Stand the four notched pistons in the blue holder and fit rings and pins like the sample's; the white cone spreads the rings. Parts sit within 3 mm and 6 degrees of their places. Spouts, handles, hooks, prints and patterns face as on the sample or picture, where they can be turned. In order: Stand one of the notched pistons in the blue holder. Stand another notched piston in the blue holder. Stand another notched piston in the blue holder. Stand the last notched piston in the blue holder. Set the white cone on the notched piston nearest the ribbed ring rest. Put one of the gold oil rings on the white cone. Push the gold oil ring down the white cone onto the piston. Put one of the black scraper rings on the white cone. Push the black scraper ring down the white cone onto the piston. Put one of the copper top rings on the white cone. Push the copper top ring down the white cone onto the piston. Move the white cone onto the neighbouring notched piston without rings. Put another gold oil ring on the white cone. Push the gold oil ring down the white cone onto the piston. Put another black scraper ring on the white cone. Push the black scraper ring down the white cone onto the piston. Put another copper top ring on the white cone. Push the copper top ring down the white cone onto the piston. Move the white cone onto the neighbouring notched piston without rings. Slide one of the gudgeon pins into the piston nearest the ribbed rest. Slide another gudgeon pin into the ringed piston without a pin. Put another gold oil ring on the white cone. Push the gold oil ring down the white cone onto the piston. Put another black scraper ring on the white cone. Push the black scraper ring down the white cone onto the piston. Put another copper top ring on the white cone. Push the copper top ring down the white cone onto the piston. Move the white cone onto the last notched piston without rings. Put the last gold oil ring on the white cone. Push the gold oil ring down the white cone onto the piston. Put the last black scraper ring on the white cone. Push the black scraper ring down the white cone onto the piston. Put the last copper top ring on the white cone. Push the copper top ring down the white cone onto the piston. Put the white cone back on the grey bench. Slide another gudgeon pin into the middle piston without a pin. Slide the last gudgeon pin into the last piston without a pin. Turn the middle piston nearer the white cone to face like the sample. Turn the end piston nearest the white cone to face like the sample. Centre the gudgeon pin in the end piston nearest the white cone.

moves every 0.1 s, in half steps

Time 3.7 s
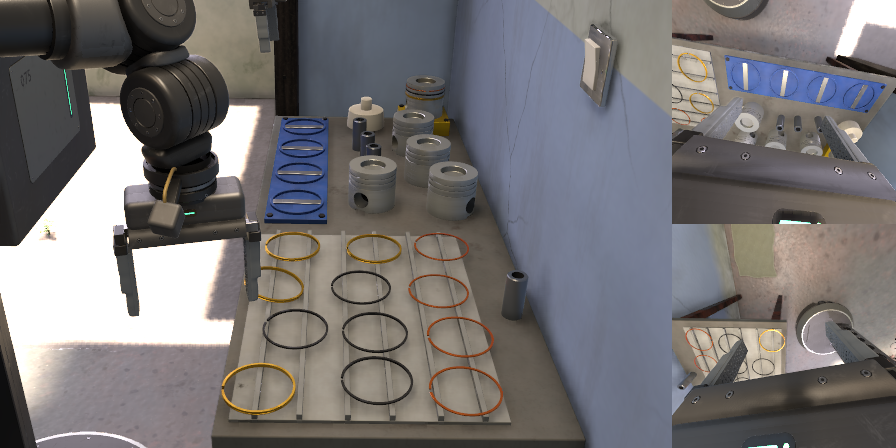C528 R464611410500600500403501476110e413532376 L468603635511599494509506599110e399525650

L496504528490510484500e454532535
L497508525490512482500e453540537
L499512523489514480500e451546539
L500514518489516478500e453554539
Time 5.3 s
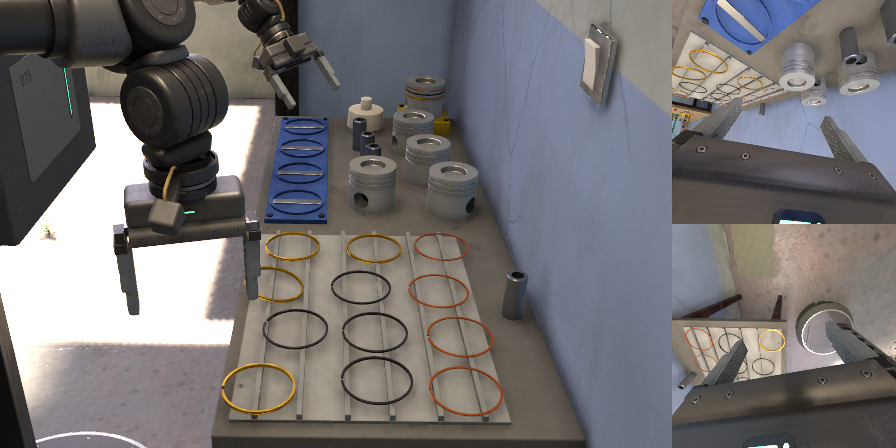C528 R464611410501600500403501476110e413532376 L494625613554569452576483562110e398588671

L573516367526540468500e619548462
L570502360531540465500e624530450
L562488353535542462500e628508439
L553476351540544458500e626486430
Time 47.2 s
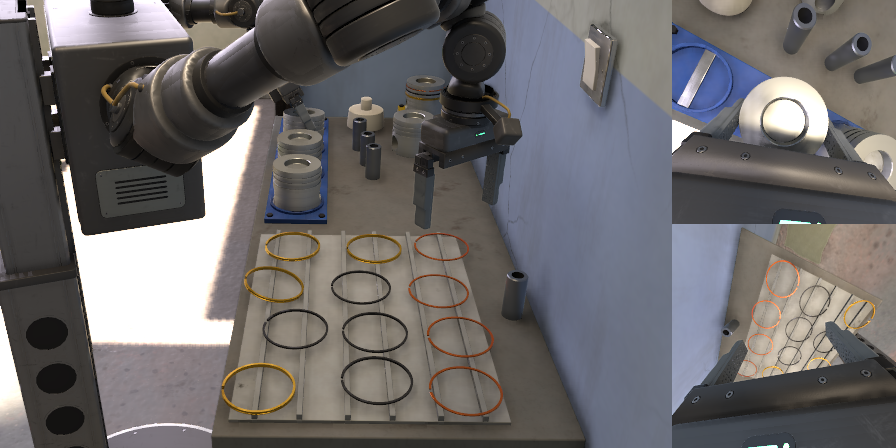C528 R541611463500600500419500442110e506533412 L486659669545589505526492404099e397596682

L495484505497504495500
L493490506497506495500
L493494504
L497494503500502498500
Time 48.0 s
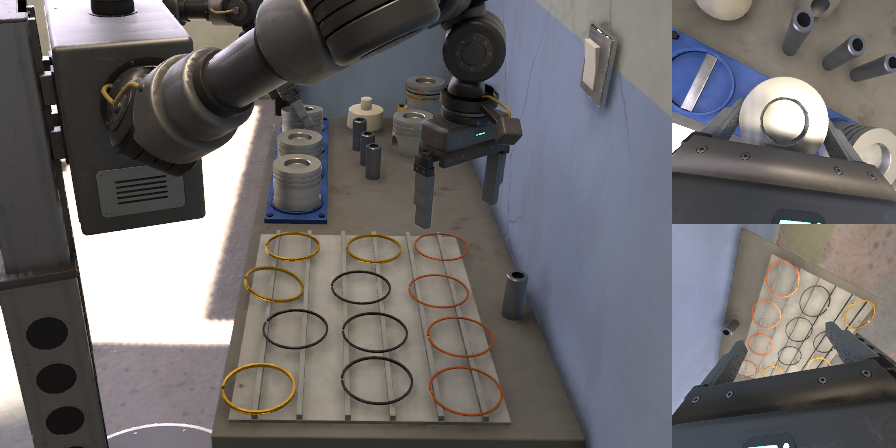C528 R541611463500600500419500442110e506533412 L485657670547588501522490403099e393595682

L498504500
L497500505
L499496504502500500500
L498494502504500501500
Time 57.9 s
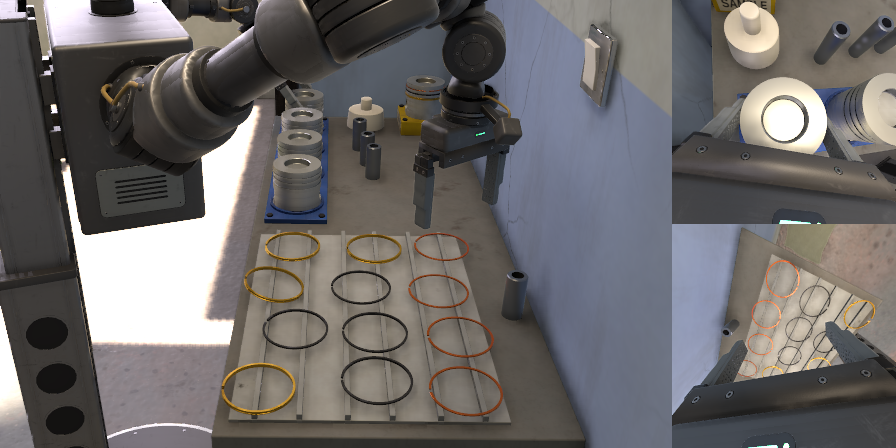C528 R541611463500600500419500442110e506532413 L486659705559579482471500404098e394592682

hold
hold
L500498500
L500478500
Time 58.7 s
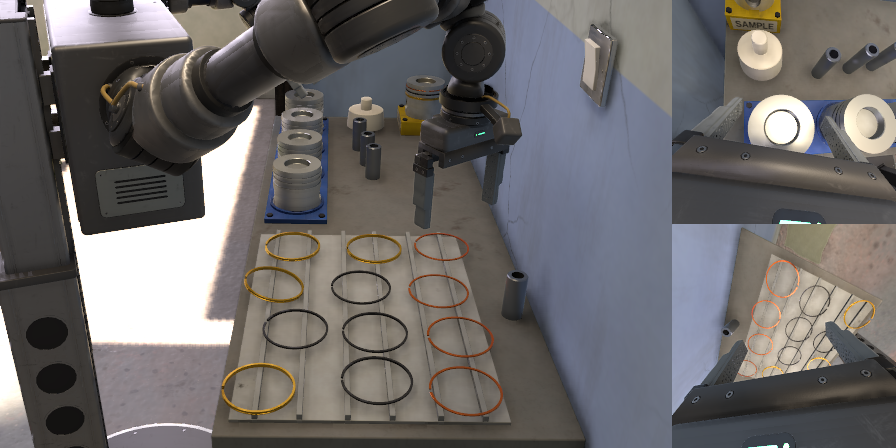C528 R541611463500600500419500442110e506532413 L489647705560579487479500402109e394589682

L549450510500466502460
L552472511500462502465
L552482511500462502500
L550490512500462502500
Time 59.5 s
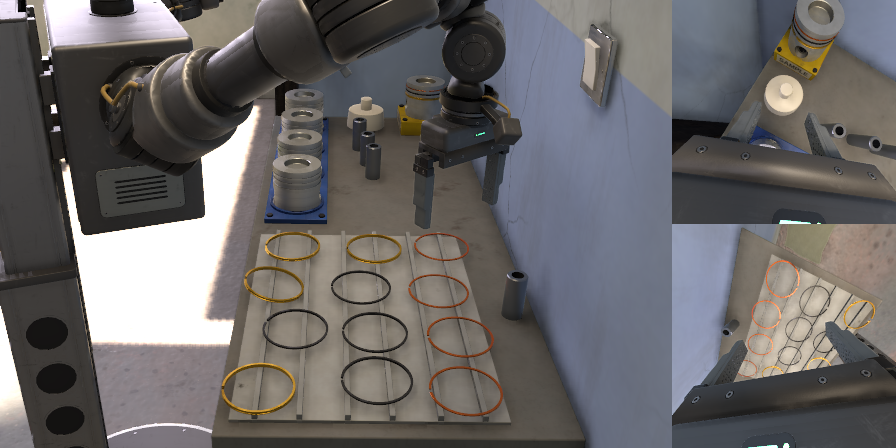C528 R541611463500600500419500442110e506532413 L509638710556581517530499404062e413589682

L546502513500462502500
L547508510500462502500
L547518510500464502500e568498483
L543536509500468502500
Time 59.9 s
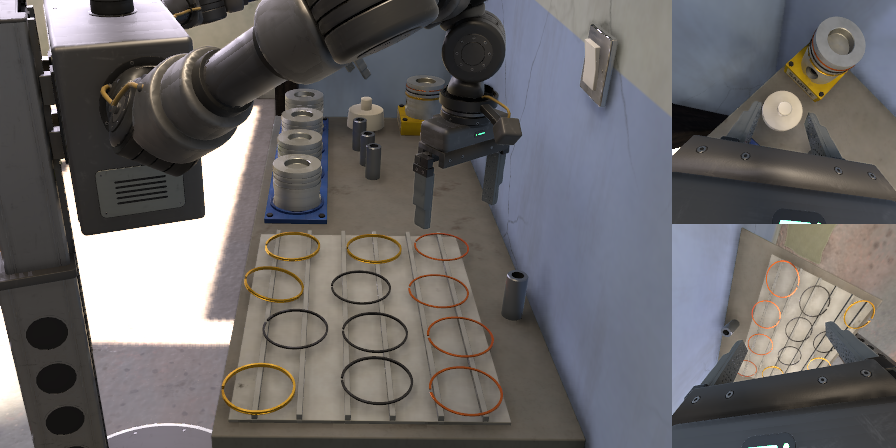C528 R541611463500600500419500442110e506532413 L520641713547582533557500418062e428590679

L537550508500472502500
L523552503500482500500
L509542502500492500500
L498524502
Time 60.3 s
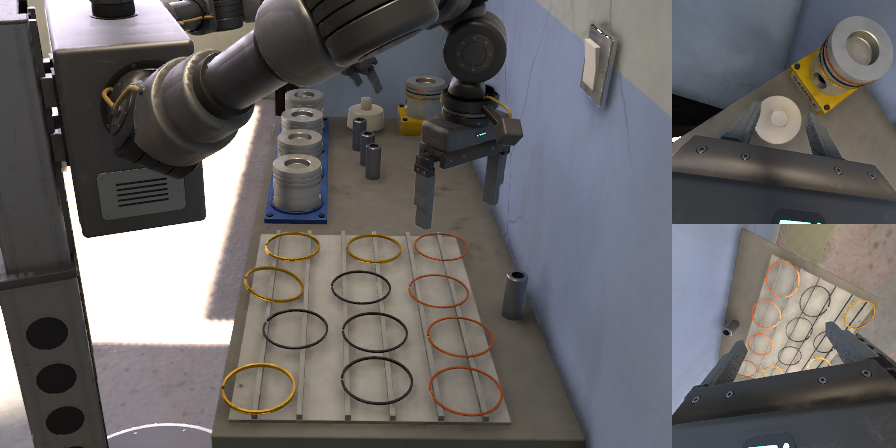C528 R541611463500600500419500442110e506533413 L525651714542582539568500427062e436593675

hold
hold
L502498498
hold
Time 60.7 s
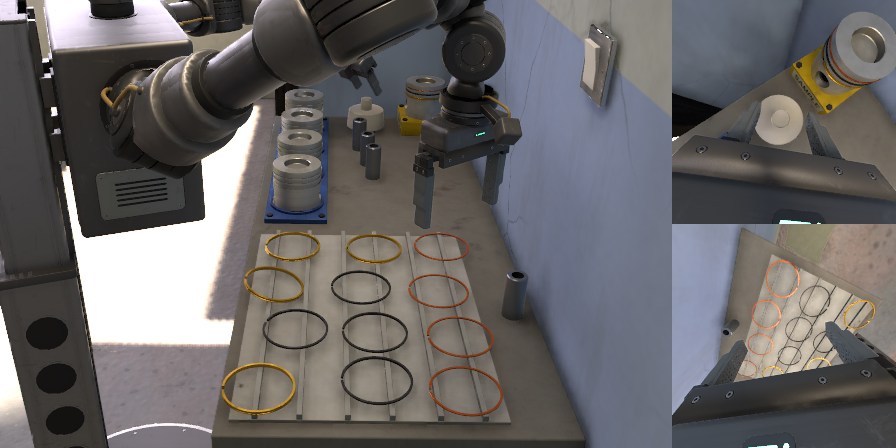C528 R541611463500600500419500442110e506533413 L525651714542582539568500427062e436594675

hold
hold
hold
hold
L500512500500500500488
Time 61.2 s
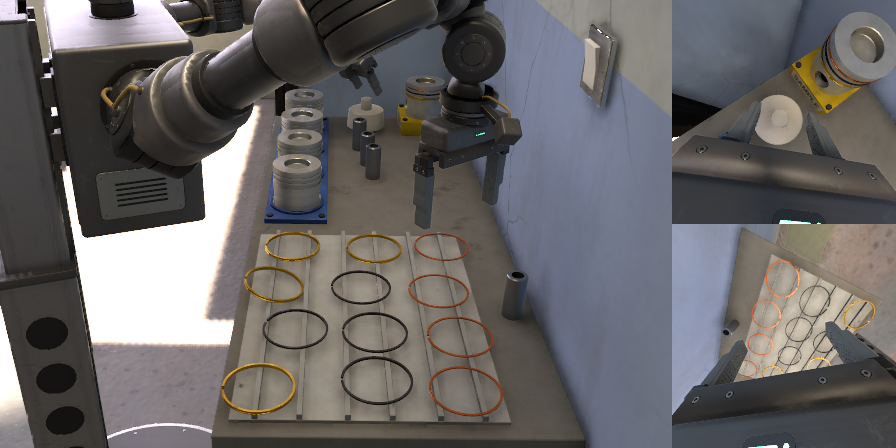C528 R541611463500600500419500442110e506533413 L525651714542582539568500427062e436594675

L498526500
L498538500
L498540500
L498536500
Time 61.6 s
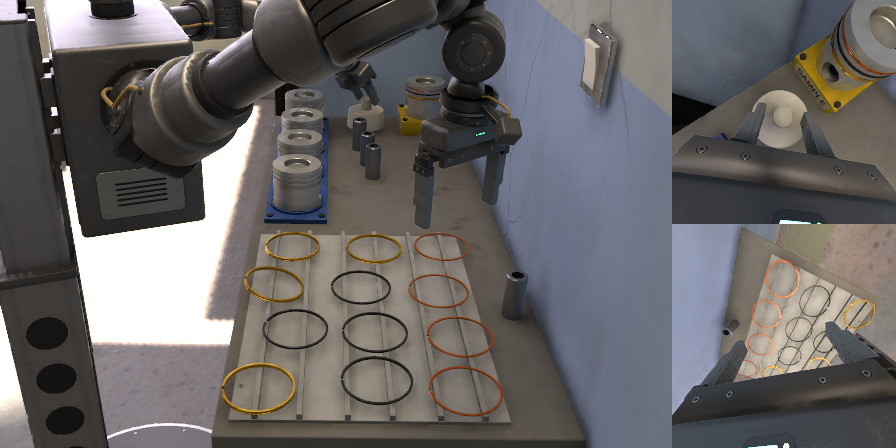C528 R541611463500600500419500442110e506533413 L525659714542582539568500427050e436597675

L500526500
hold
L500504500
hold
L498500500500500500465
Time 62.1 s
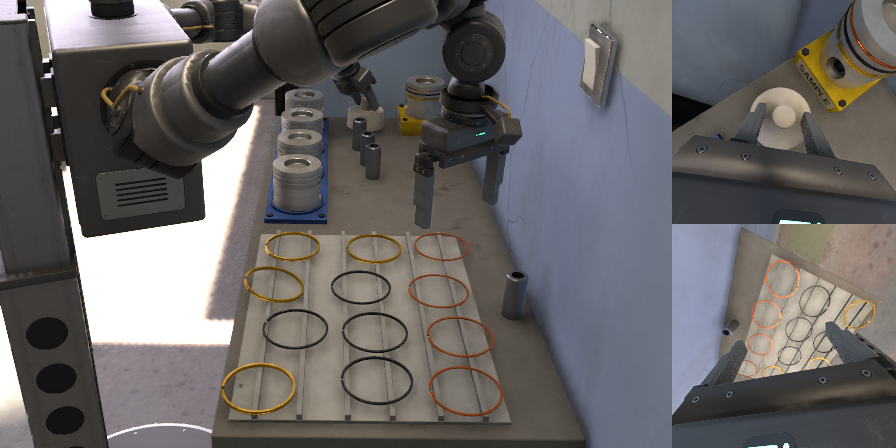C528 R541611463500600500419500442110e506533413 L525662714542582539568500427050e436599675

hold
hold
hold
hold
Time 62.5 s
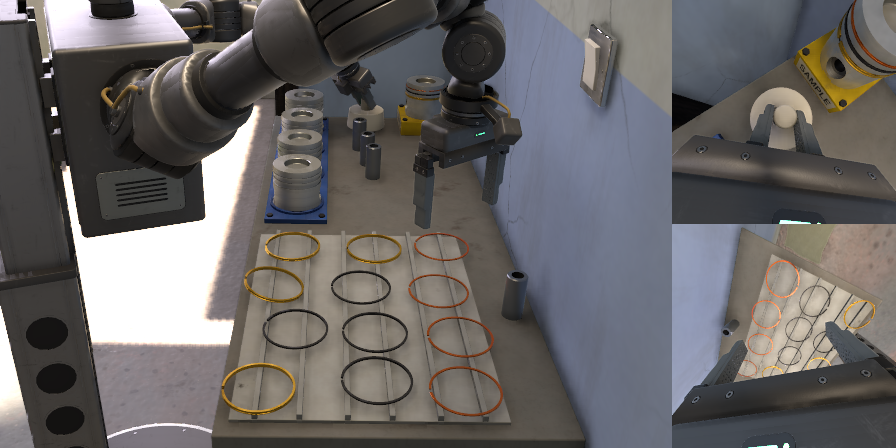C528 R541611463500600500419500442110e506533413 L525662714542582539568500427028e436599675

hold
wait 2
L500478500
L500452498500498500500
L501418494502496498500
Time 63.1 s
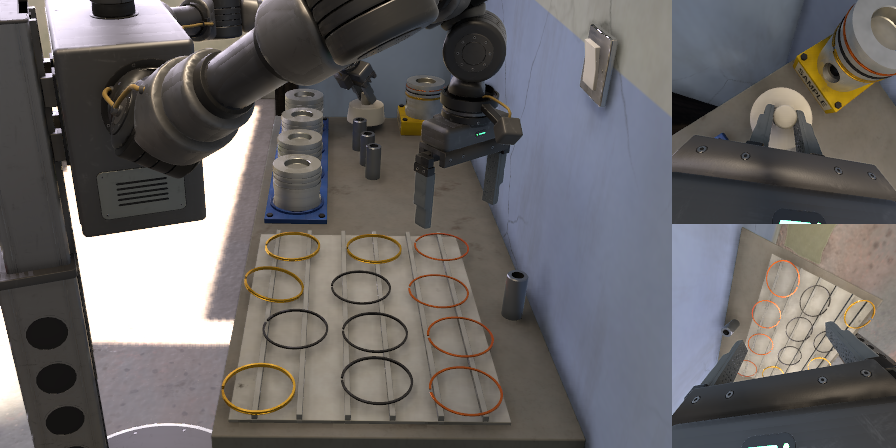C528 R541611463500600500419500442110e506533413 L525657714541582539569500428028e436597675

L494398481502494498500
L481408451500492500500
L470434420500490500500e486468509
L466458401502490500500e488464509
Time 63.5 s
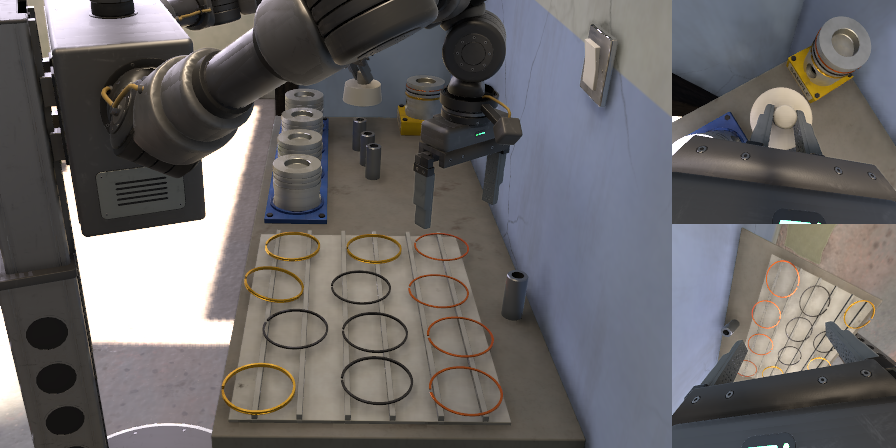C528 R541611463500600500419500442110e506532413 L521640702539582542573500432028e434589676

Re502498500 L465470397500490500500e495454503
L464474391500492500500e507432496
L462474392500490500500e516406488
L460474392500490500500e524390478
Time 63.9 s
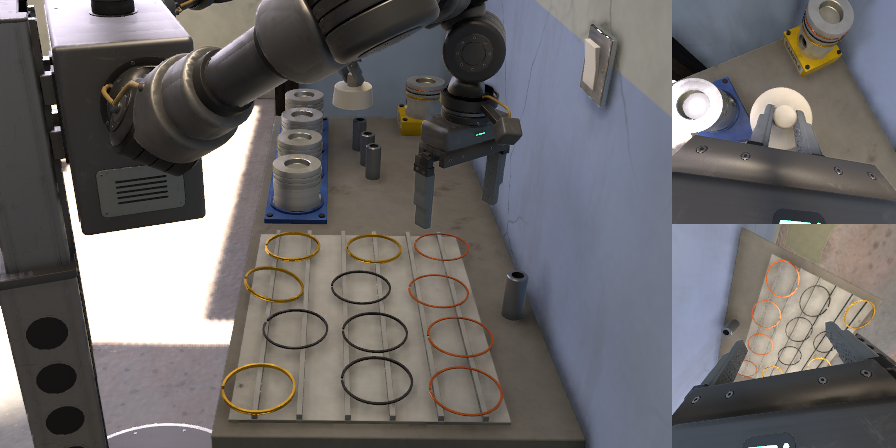C528 R541611463500600500419500442110e506532413 L513636680536582545578500437028e435576676

L458476392500490500500e535390466
L459474394500490500500e547390451
L459474394498488500500e554394437
L460474394498488502500e559396422
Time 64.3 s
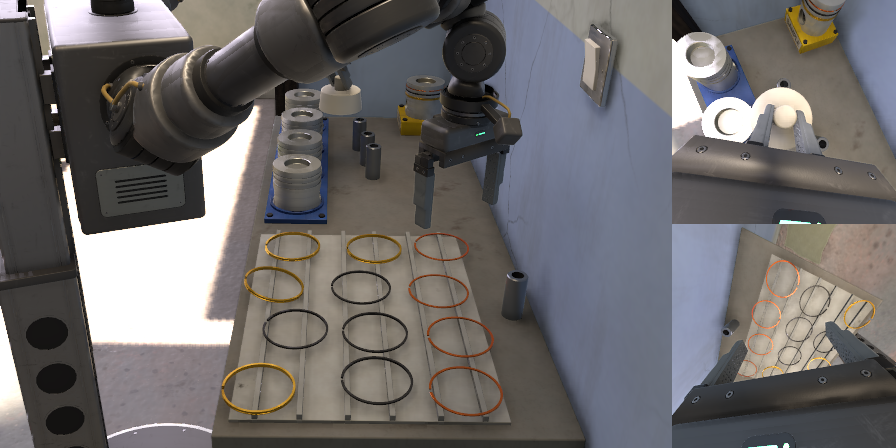C528 R541611463500600500419500442110e506532413 L506631658533582547582499443028e444553667

L460474392500490502500e561392405
L458474392502490500500e559390385
L458474392500490500500e553394368
L459474394500490502500e545406361
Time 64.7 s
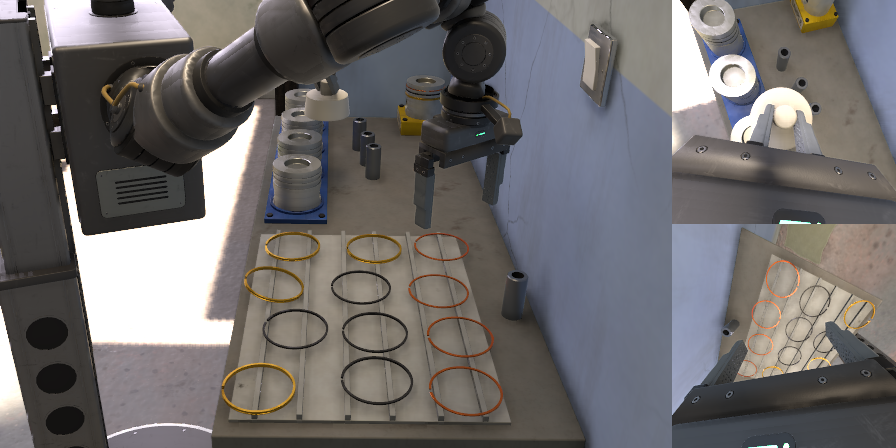C528 R541611463500600500419500442110e506532413 L499627638530582549586499448028e457531644

L459474394500490502500e536418355
L459476394500488500500e523430354
L459478394500488500500e514446360
L459484394500490500500e511466371
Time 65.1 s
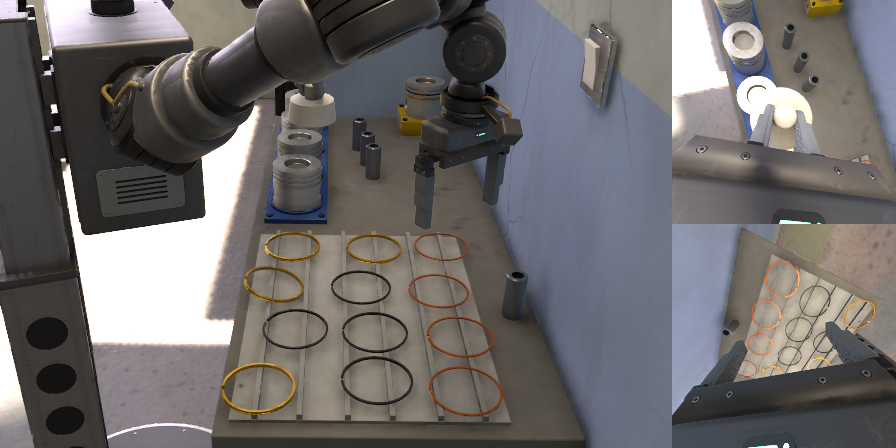C528 R541611463500600500419500442110e506532413 L491622616526582551590500455028e463517615

L459498398500490500500e514482378
L466532417500490500500e538516391
L477562442500492502500e562556417
L489564470500494502500
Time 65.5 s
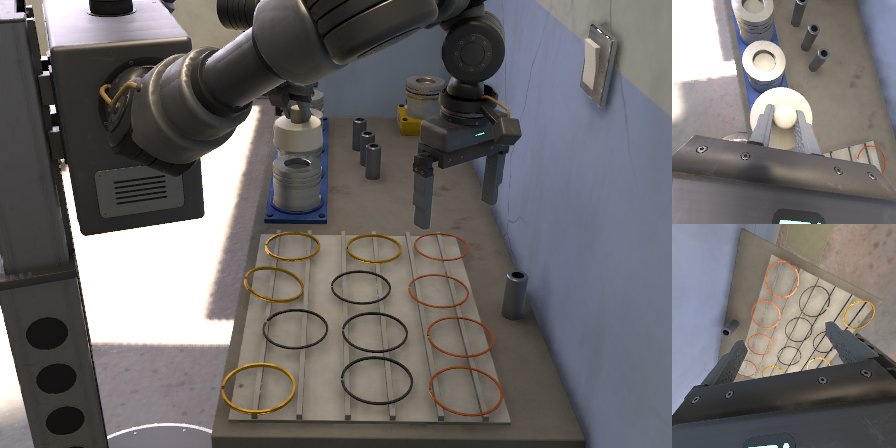C528 R541611463500600500419500442110e506532413 L484628598522582553592500461028e471519593

L495546489
L496522499
L494504499
hold
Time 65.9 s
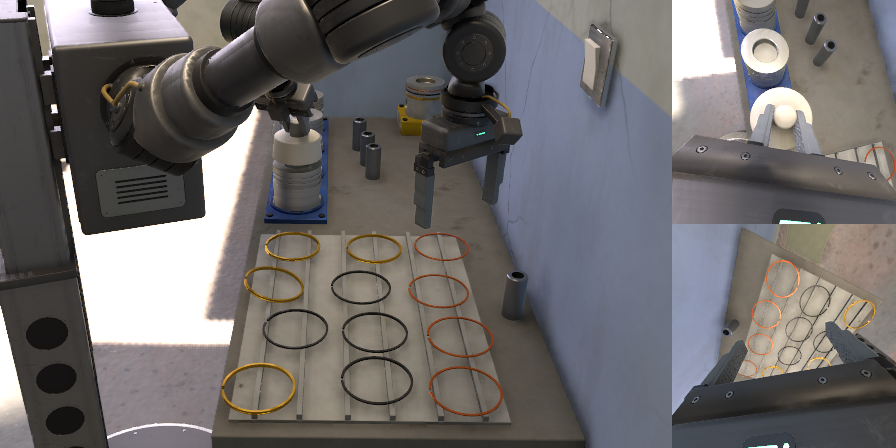C528 R541611463500600500419500442110e506532413 L484635597521582553593500463028e476526590

hold
L502508500
L500516500
L500520500
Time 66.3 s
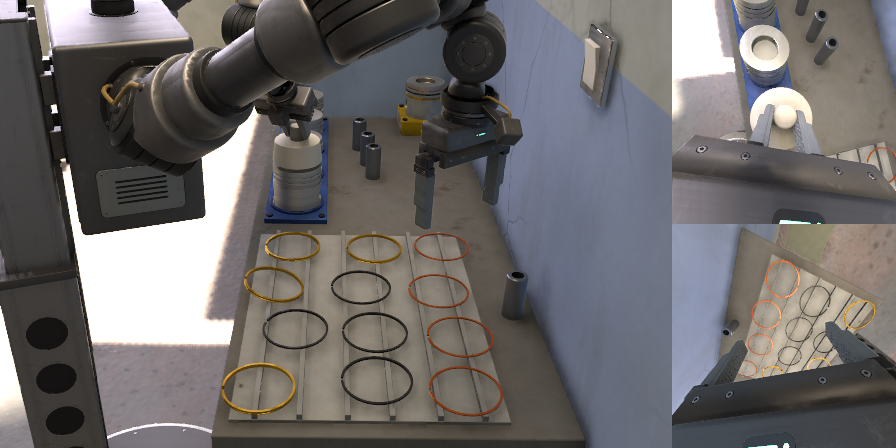C528 R541611463500600500419500442110e506532413 L484637597521582553593500463028e478528589

L498516498
hold
L500500498
hold
hold
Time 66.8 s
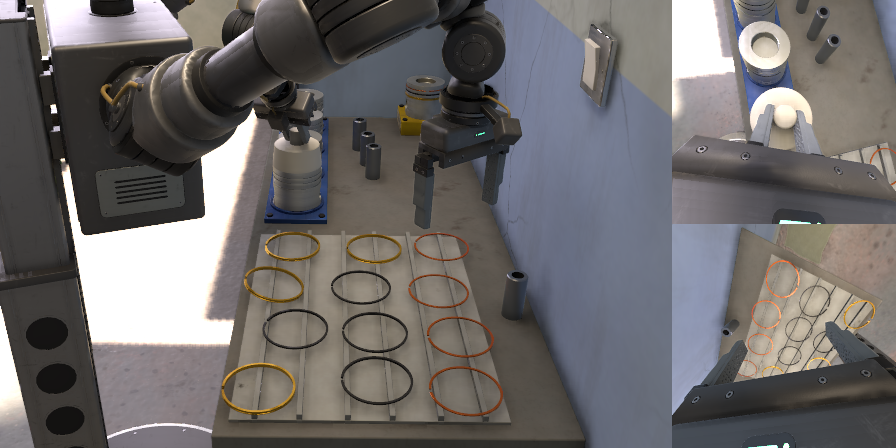C528 R541611463500600500419500442110e506532413 L484639597521582553593500463028e480530588

hold
L500502500500500500522
hold
hold
L500502500
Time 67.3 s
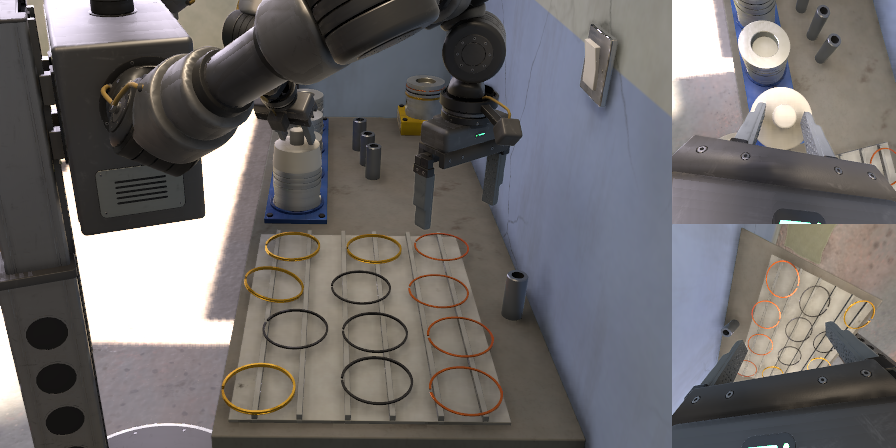C528 R541611463500600500419500442110e506532413 L484639597521582553593500463050e480530588

hold
hold
L500488500
L502468498
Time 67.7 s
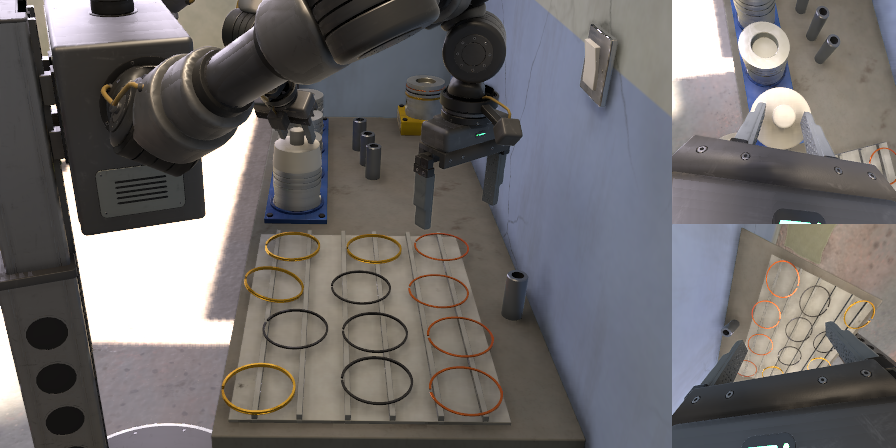C528 R541611463500600500419500442110e506532413 L484638596521582553593500463050e480530588

L509450484500508500500
L522438462500520500500
L535446445500528500500
L543470433500534500500
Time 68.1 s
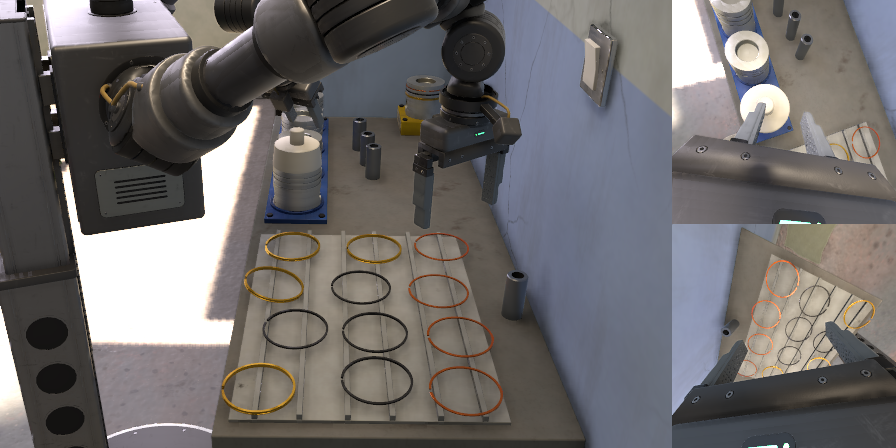C528 R541611463500600500419500442110e506532413 L488627590528582550588500452050e472520588

L546490429500538500500e495496466
L546498429500538500500e499502466
L546500429500540500500e502506473
L544500429500540500500e506508480
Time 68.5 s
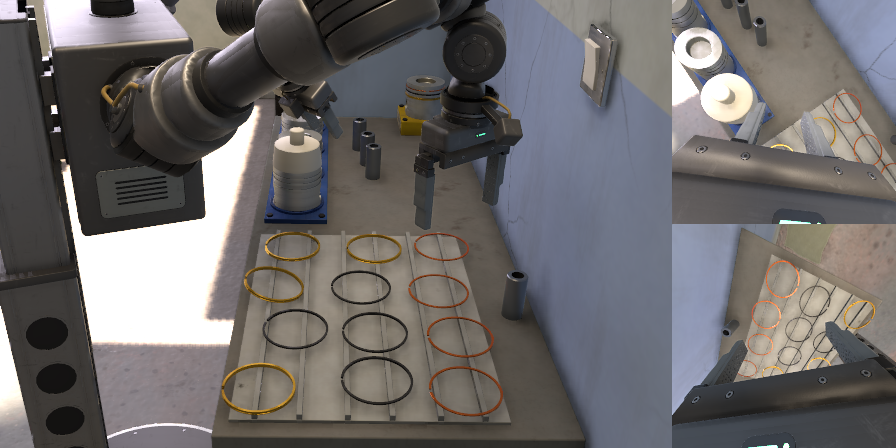C528 R541611463500600500419500442110e506532413 L500626573542582540568501427050e472520582

L542500429498538498500e507510484
L542500429498538498500e508510488
L542500429500540500500e508512490
L542500429500540500500e514516497
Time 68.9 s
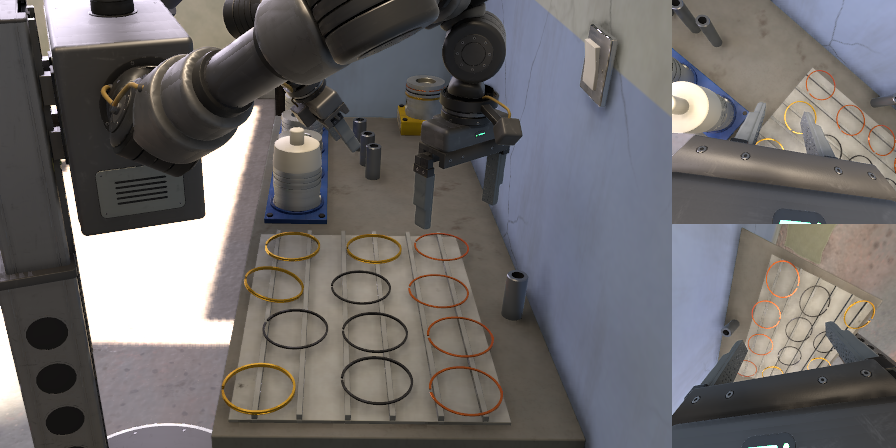C528 R541611463500600500419500442110e506532413 L509626558551582526544501410050e473522579

L541500427500538500500e522524506
L541500427498538498500e527532512
L542500429498538498500e523530511
L542498429500538498500
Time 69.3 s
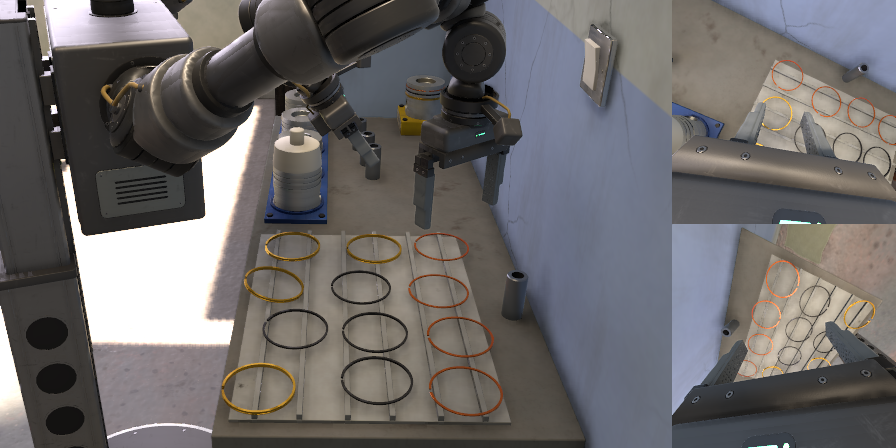C528 R541611463500600500419500442110e506532413 L517626544556582512521500402050e478528580

L540498428500538500500
L537500426500538500500
L533500437498534500500
L525500454498524498500
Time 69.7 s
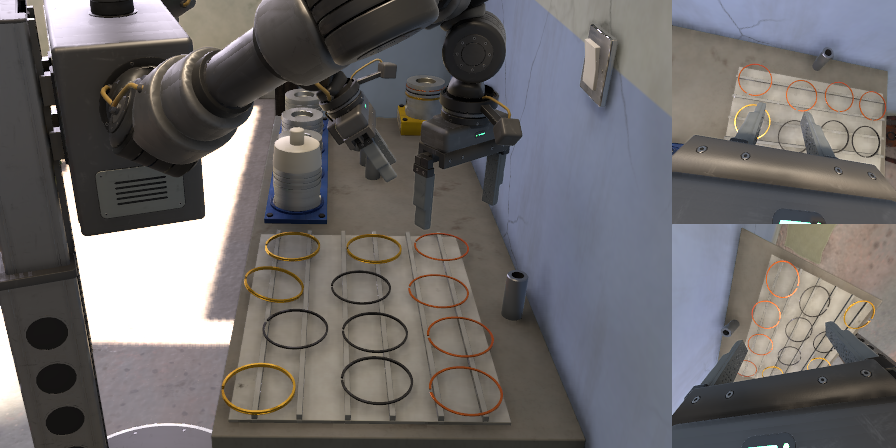C528 R541611463500600500419500442110e506532413 L526626528557582496493500400050e481533580

L515498474498514498500
L506500489500506500500
hold
L498500500
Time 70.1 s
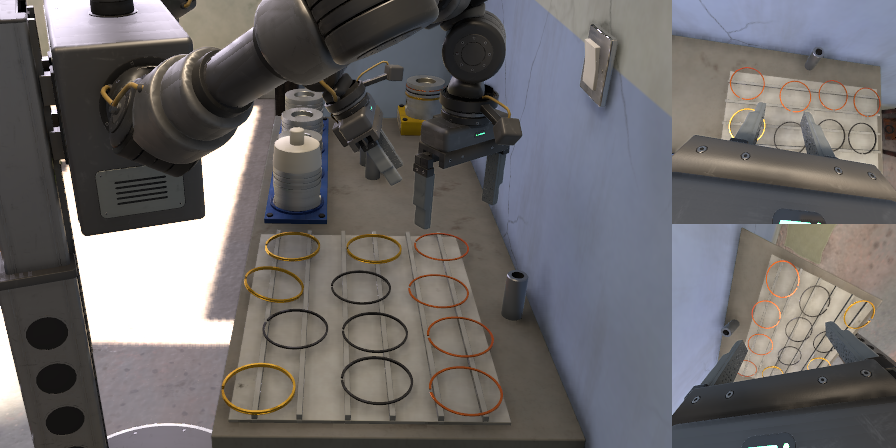C528 R541611463500600500419500442110e506532413 L527626526557582494488500401050e482534580

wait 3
L498500502
hold
hold
L498500500
hold
hold
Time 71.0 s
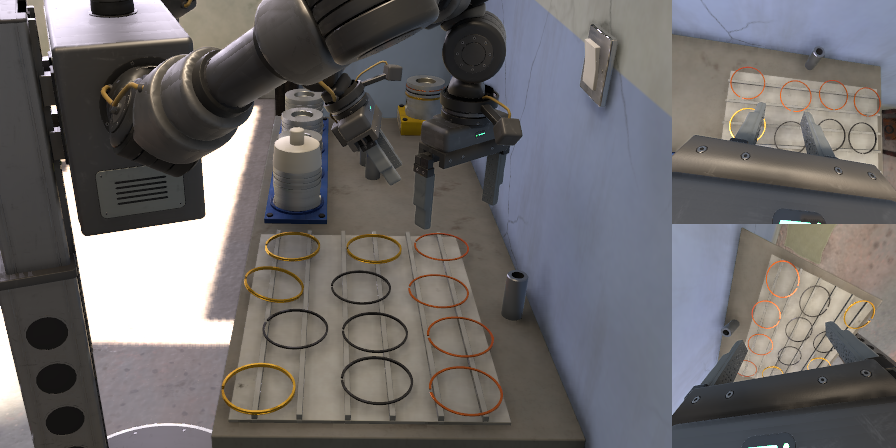C528 R541611463500600500419500442110e506532413 L527626526557582494488500401050e482534580

B494500502
B484500506
B473500511
B462499516
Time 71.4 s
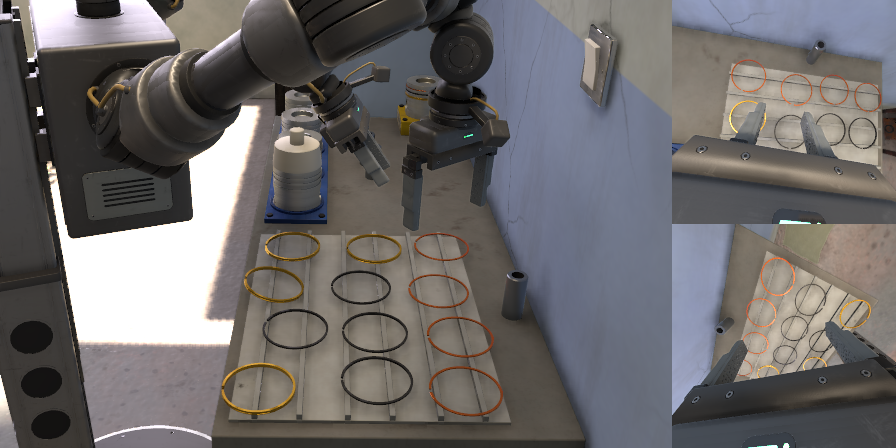C528 R535612463500600500420500440110e502532412 L520627526557582495490500400050e475534579

B453499520
B445499523
R498498500 L498498500 B440499524
B435498527
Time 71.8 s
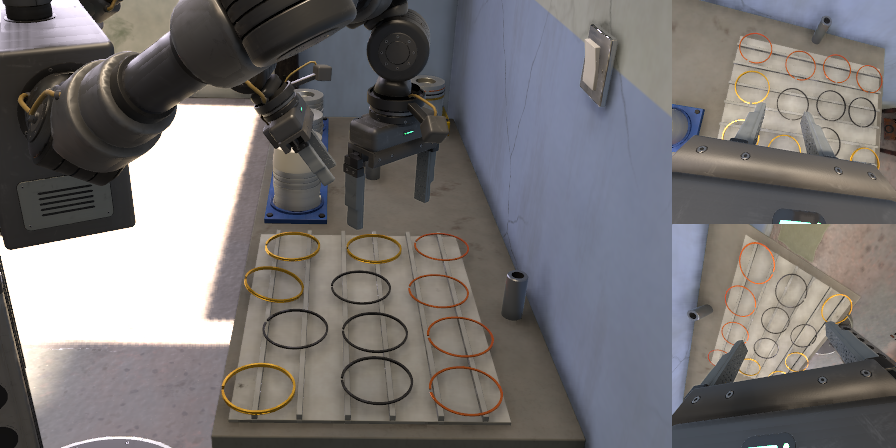C528 R519611463500600500424500435110e488532410 L500626525557582498496500400050e451534575

B432498528
B433498527
B434498525
B437499525
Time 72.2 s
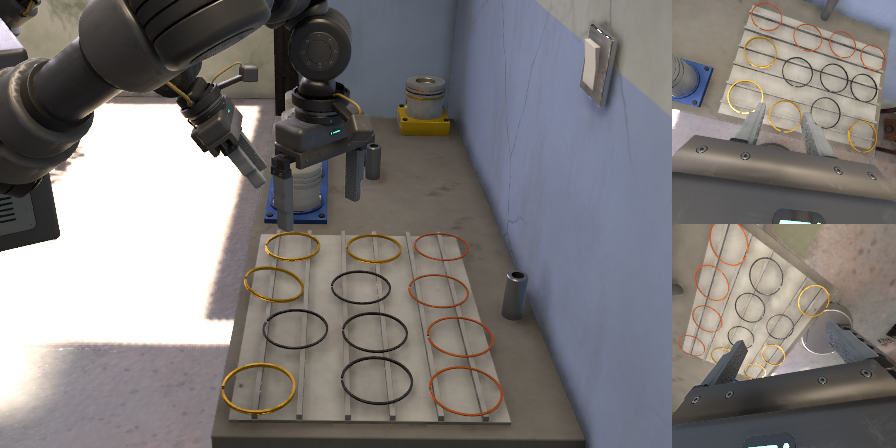C528 R494611461500600500430500428110e471532406 L469626521557582504506500400050e419534567

B443499522
B451499520
B459499517
B469499512
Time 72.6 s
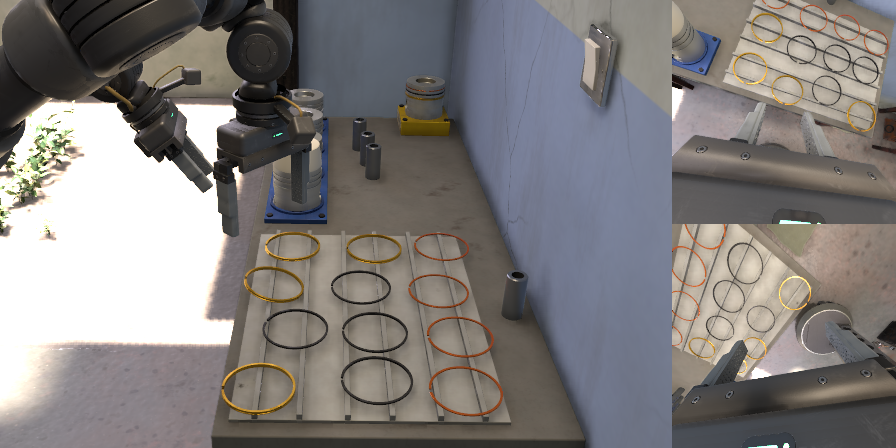C528 R479611458500600500434500425110e457532402 L452626517557582507511500401050e396534560

B480500508
hold
R504504501 B499500497
B501500489
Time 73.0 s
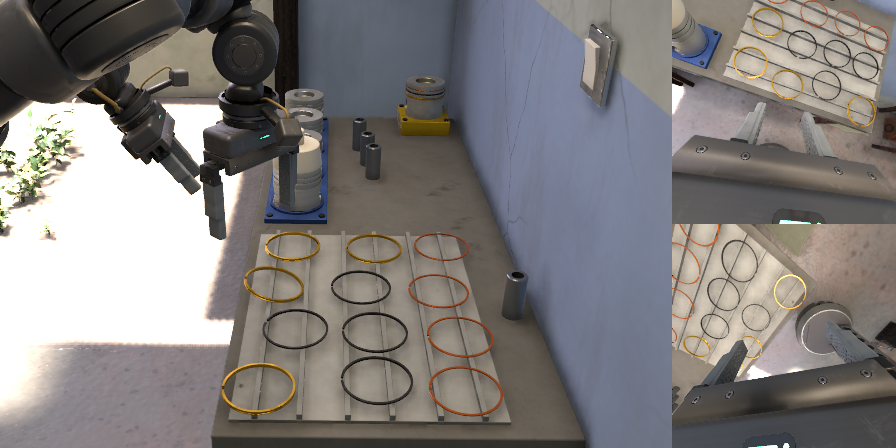C528 R476611457500600500434500425110e454532400 L448626515557582507512500401050e391534557

B500500481
B500500472
R494496493 L497498495 B500500463
B500500455
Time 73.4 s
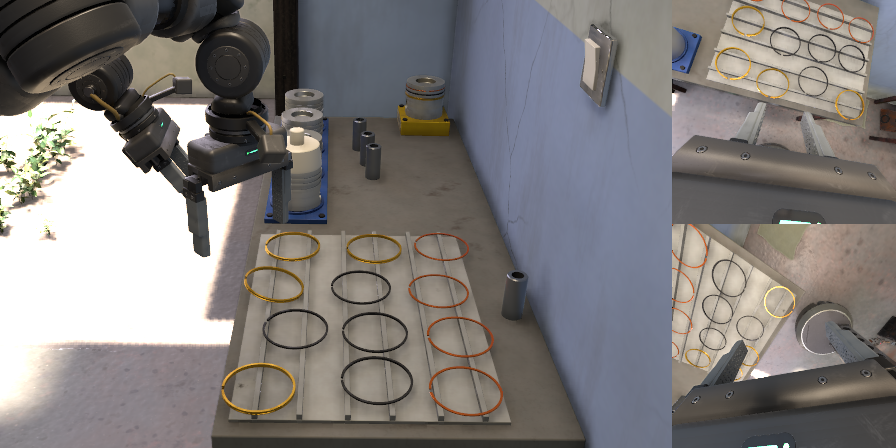C528 R472611443500600500428500431110e447532391 L450626504557582502502500400050e397534552

L502500498 B500500448
B500500442
B500500436
R498500498 B500500431
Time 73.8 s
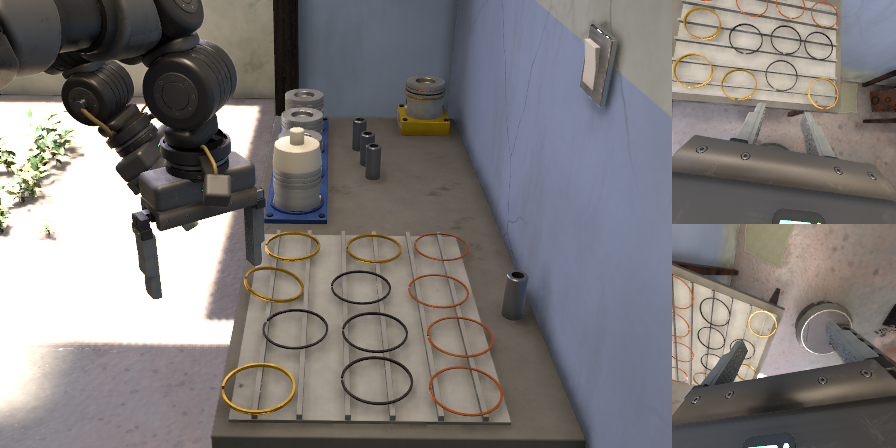C528 R464611419500600500417500445110e430532373 L452626483556582491485500401050e408534540

R498500498 L498500498 B500500425
B500500422
B500500420
B500500417
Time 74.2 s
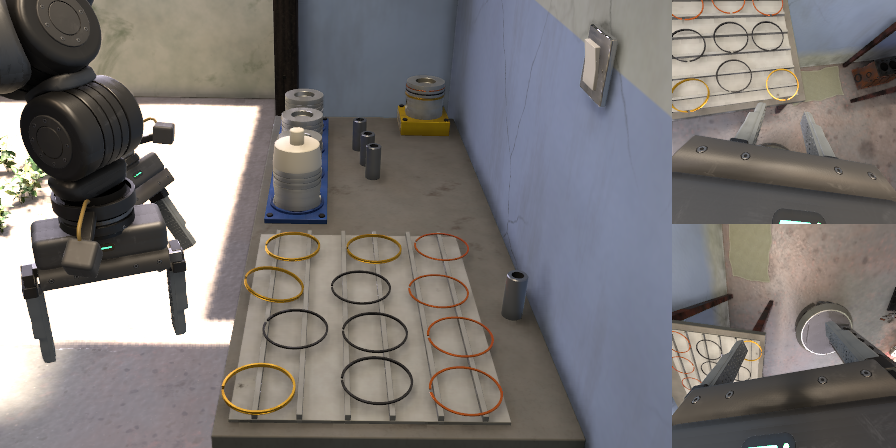C528 R445612390500600500406500466110e402532353 L449626455553582479462500407050e419534522

R498498500 B500500416
B500500416
B500500417
B500500418
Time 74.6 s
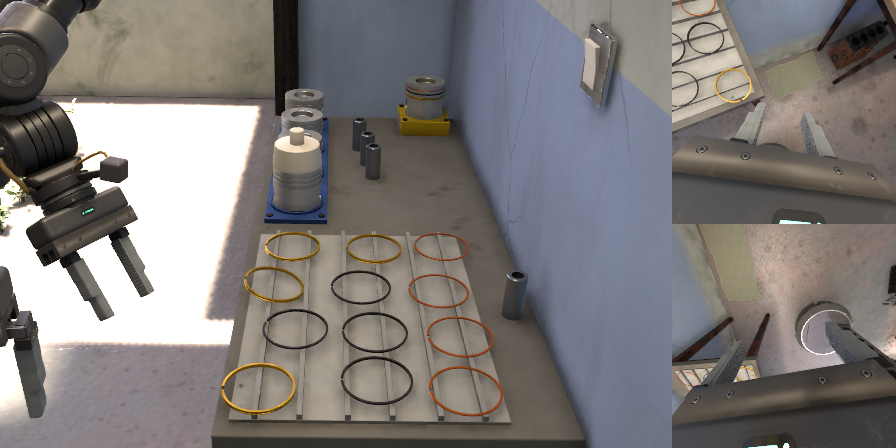C528 R419611365500600500401500490110e368532340 L439626427546582466440500420050e426534499

B500500420
B500500424
B500500429
B500500434
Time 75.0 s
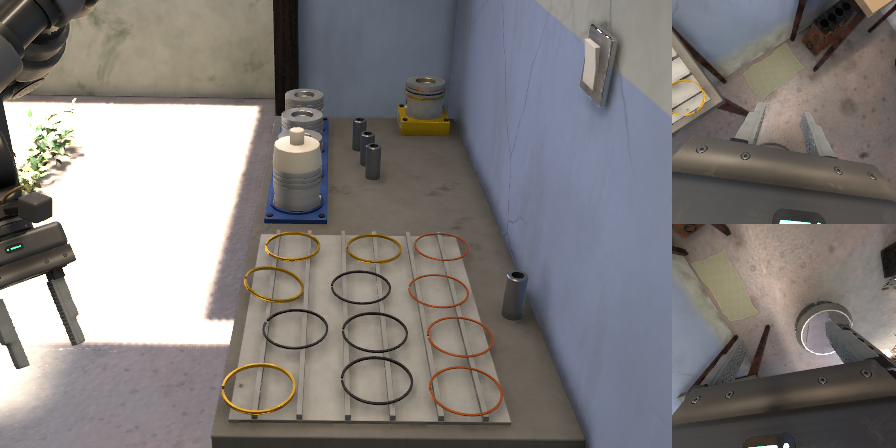C528 R391611349500600500401500512110e335532336 L424626405537582457424500435050e428534477

B500500440
R502500502 B500499446
B500499454
B500499461
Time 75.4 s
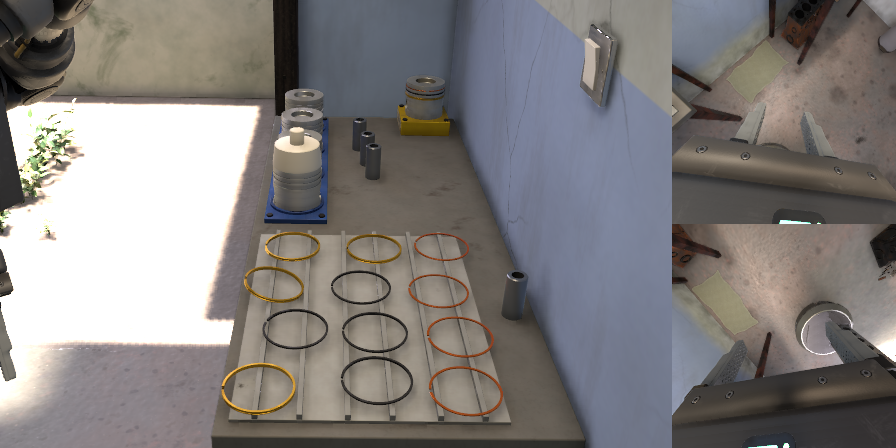C528 R372611342500600500403500526110e312532337 L412626393531582452416500446050e426534462

R502498502 L502500502 B500499468
B500499477
B500499486
R503500503 L503498503
